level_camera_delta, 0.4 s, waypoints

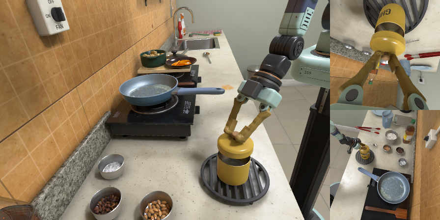R 140 300 391, -55 77 -32, 51 0 -86, 19. Camera 1310, -5 49 87, 99 10 0

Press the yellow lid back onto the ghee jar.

R500500500500500500481
